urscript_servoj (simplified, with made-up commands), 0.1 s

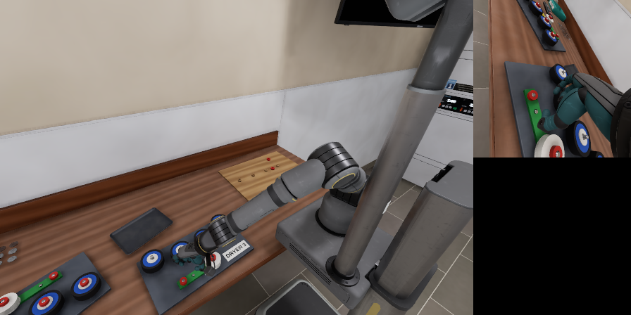R joints -102 45 -31 97 -14 16 58, 226 499 892, 0 -1 -100, 77 63 0, 23, tips 13 15 91, 13 64 92, 5 37 59. Torso joints 585. Base. Camera -183 633 1540, 69 -51 -51, -58 -81 3
servoj([-1.7841, 0.7854, -0.5461, 1.6863, -0.2460, 0.2774, 1.0045])
rq_move(182)
set_thumb([0.013, 0.015, 0.091])
set_index([0.013, 0.064, 0.092])
set_middle([0.005, 0.037, 0.059])
set_torso([0.585])
set_base([0.000, 0.000, 0.0000])

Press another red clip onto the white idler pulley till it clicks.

servoj([-1.7664, 0.9402, -0.5345, 1.5240, -0.1887, 0.3157, 1.0531])
set_index([0.013, 0.065, 0.092])
set_middle([0.005, 0.037, 0.062])
